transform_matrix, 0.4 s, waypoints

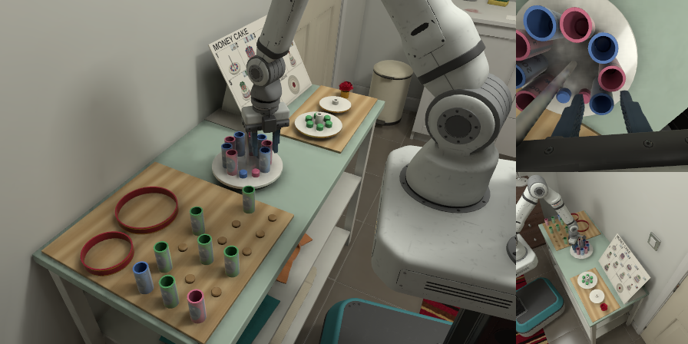R 492 -135 843, -1 0 -100, -84 -55 0, 44. Base. Camera 238 690 1447, 25 -75 -62, -95 -32 0
matrix: 0.545 -0.838 -0.005 0.492 -0.838 -0.545 0.003 -0.135 -0.005 0.003 -1.000 0.843; gripper: 0.044
base: 0.000 0.000 0.000

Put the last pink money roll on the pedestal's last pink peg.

matrix: 0.538 -0.843 -0.007 0.492 -0.843 -0.538 0.002 -0.125 -0.006 0.004 -1.000 0.866
